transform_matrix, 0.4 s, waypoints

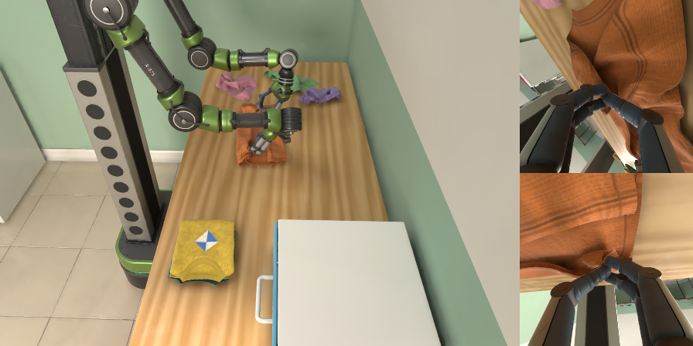R 433 -108 826, -59 0 -80, -2 -100 1, 0, tips 0 -2 141, 12 7 146, -12 2 143. L 457 140 842, -67 0 -74, 64 -50 -58, 0, tips 0 4 141, 12 -7 145, -12 -6 144. Base. Camera 512 -1270 1765, -4 74 -67, 100 4 -1
right matrix: 0.804 -0.015 -0.595 0.433 -0.020 -1.000 -0.001 -0.108 -0.595 0.012 -0.804 0.826; gripper: 0.000; thumb: 0.000 -0.002 0.141; index: 0.012 0.007 0.146; middle: -0.012 0.002 0.143
left matrix: 0.370 0.644 -0.669 0.457 0.867 -0.498 0.001 0.140 -0.333 -0.581 -0.743 0.842; gripper: 0.000; thumb: 0.000 0.004 0.141; index: 0.012 -0.007 0.145; middle: -0.012 -0.006 0.144
base: 0.000 0.000 0.000

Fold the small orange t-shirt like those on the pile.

right matrix: 0.799 -0.015 -0.602 0.435 -0.020 -1.000 -0.001 -0.107 -0.602 0.013 -0.799 0.824; thumb: 0.000 0.010 0.134; index: 0.012 -0.009 0.138; middle: -0.012 -0.008 0.138
left matrix: 0.370 0.643 -0.671 0.460 0.867 -0.498 0.001 0.140 -0.334 -0.582 -0.742 0.840; thumb: 0.000 -0.008 0.135; index: 0.012 0.007 0.139; middle: -0.012 0.006 0.138
